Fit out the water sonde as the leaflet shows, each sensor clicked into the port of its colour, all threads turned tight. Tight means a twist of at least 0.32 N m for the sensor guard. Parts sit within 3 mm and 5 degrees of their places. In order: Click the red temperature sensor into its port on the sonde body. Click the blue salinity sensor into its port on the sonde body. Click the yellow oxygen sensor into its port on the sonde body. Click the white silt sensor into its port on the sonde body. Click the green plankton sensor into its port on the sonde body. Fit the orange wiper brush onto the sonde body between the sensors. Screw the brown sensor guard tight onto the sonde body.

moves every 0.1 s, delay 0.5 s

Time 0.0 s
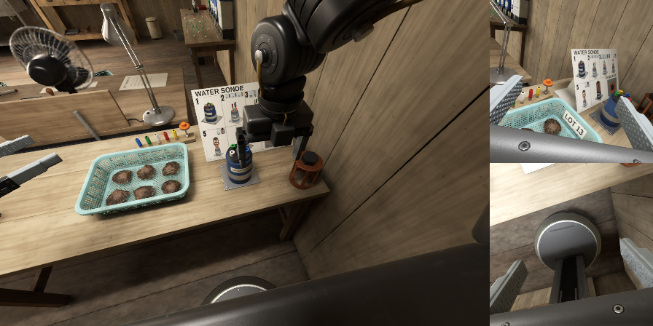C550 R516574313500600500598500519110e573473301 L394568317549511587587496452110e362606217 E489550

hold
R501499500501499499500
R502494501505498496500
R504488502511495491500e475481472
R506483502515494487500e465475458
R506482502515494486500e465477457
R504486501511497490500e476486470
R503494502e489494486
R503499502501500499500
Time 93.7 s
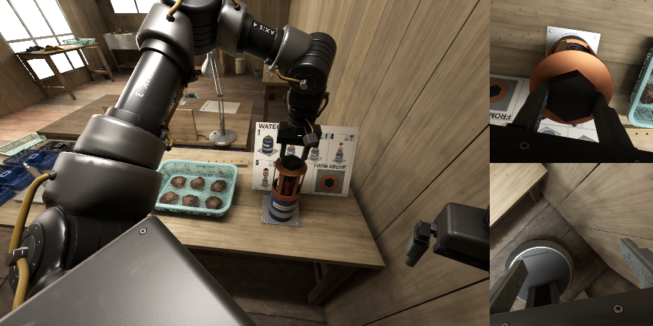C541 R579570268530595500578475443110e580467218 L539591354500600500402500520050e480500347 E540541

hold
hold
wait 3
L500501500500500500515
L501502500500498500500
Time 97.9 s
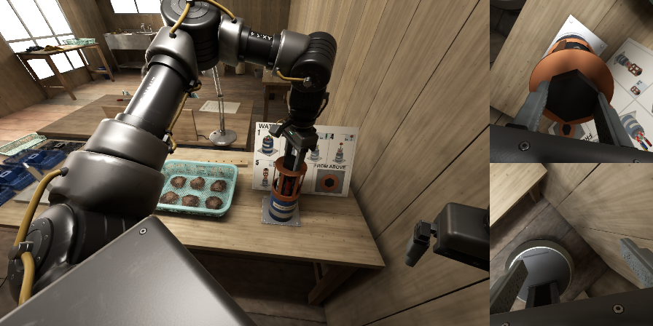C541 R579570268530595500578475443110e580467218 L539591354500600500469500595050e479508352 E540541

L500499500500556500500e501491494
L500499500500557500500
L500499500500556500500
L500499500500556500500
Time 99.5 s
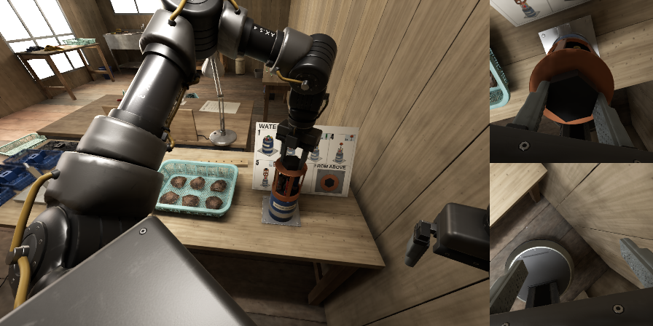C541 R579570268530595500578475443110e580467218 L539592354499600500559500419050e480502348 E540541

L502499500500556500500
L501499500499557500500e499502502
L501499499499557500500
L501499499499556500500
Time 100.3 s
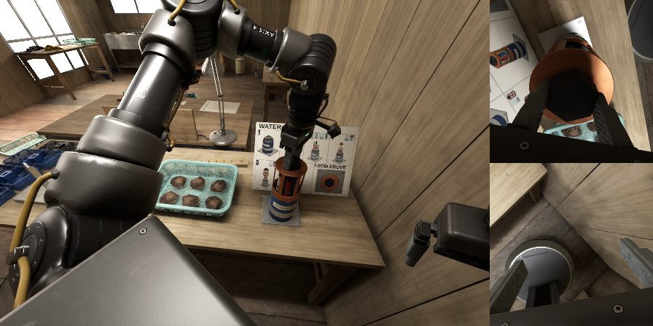C541 R579570268530595500578475443110e580467218 L539592354500600500422500437050e479502348 E540541

hold
hold
L500499499500500500500
hold
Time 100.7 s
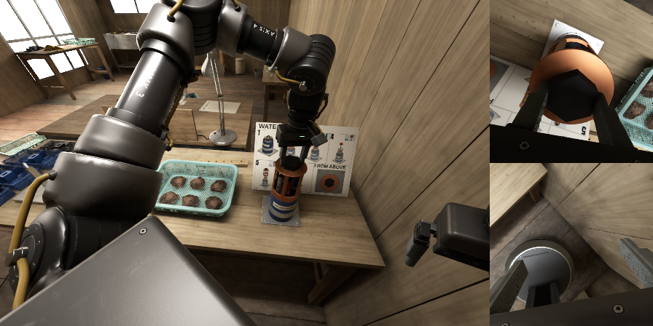C541 R579570268530595500578475443110e580467218 L539592354500600500402500517050e480499346 E540541

L500499499500500500515
hold
L500499499500495500500
L500499499500487500500
L500500500500474500500
L500500500500458500500
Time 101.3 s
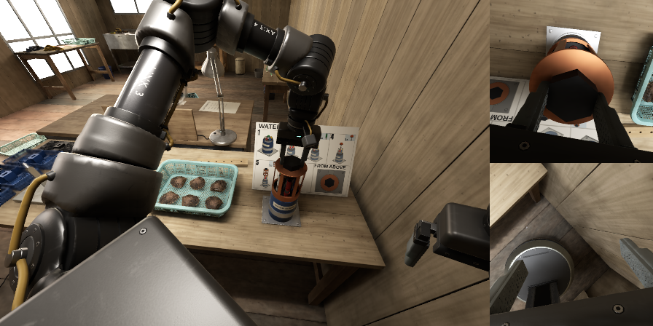C541 R579570268530595500578475443110e580467218 L539592354500600500403500523050e480499346 E540541

L500500500500447500500
L500500500500444500500
L500500500500444500500e499507505
L500500500500444500500
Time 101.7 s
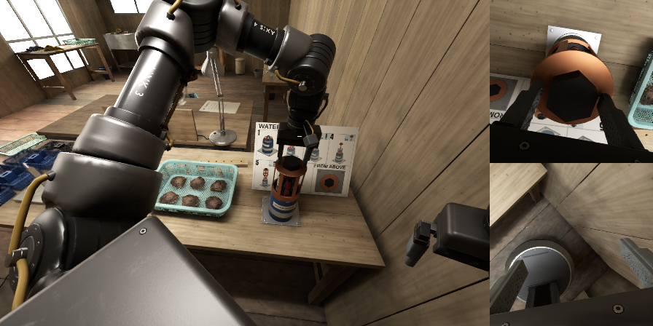C541 R579570268530595500578475443110e580467218 L539592354500600500401500511065e480499347 E540541

L500499500500443500500
L500500500500444500500
L500500500500444500500
L500500500500443500500e499505503
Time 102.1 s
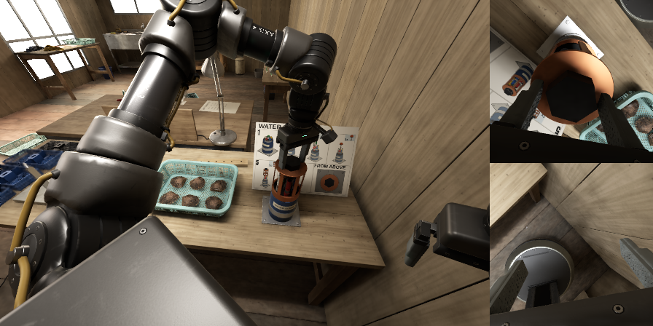C541 R579570268530595500578475443110e580467218 L539592354500600500420500441065e479503349 E540541

L500500500500443500500e499498499
L500500499500444500500
L500499499500444500500e499501501
L500500500500443500500e500497498
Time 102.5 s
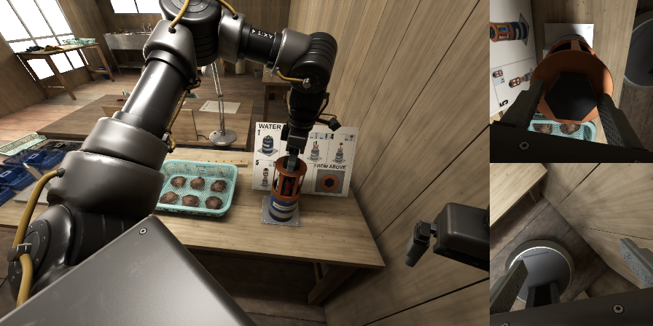C541 R579570268530595500578475443110e580467218 L539592354500600500487500401065e479507352 E540541

L500500500500444500500
L500500500500444500500e500499500
L500500500500444500500e500497498
L500499500500443500500
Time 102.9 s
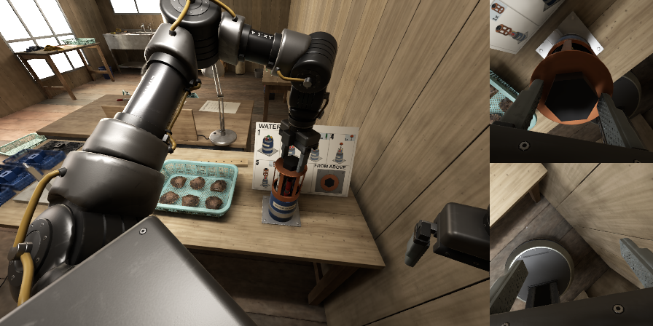C541 R579570268530595500578475443110e580467218 L539592354500600500563500422065e479507352 E540541

L500499499500443500500e500502501
L500499500500443500500e500498499
L500500500500443500500
L500500500500444500500e500500500
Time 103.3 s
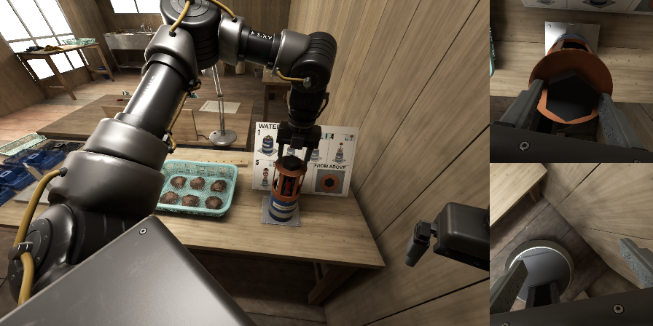C541 R579570268530595500578475443110e580467218 L539592354500600500600500492065e479506351 E540541

L500500500500444500500e501498499
L500500500500443500500
L499500499500450500500e500504502
L499500500500460500500e500498498
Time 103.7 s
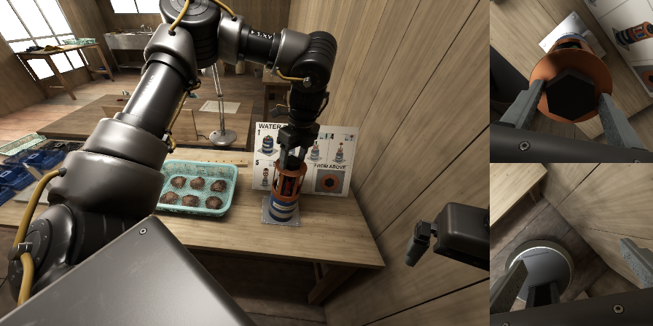C541 R579570268530595500578475443110e580467218 L539591354500600500574500567065e479507352 E540541

L500499500500474500460e501493496
L501499500500487500460
L500500499500496500460
L500501500500500500460
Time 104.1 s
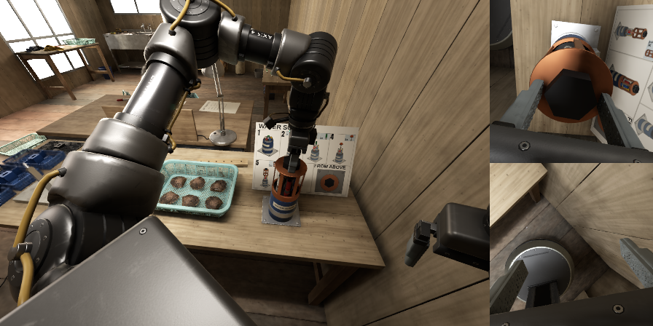C541 R579570268530595500578475443110e580467218 L539591354500600500503500600065e479507352 E540541

L500500499499513500460
L500500499499534500490
L500500500499550500490e500492494
L500500500499556500490
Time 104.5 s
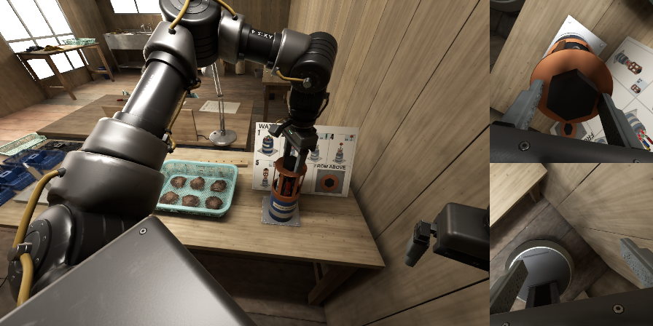C541 R579570268530595500578475443110e580467218 L539591354500600501471499596050e479506351 E540541

L500500500499556500500
L500500500500556501500
L500500500500556501500e501498499
L500500500500556501500
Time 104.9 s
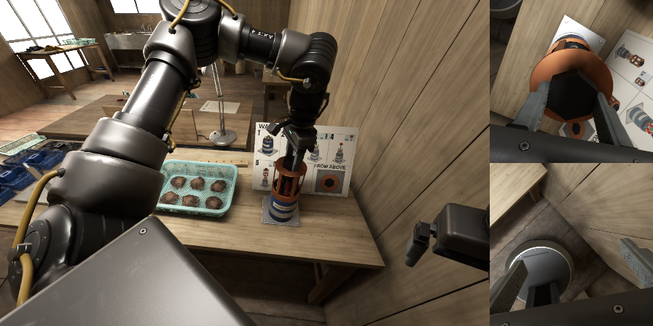C541 R579570268530595500578475443110e580467218 L539591354500600501502499600050e479504350 E540541

L500500500500556501500e501501500
L500500501500556501500
L500500501500556501500
L500500501500556500500e501501501
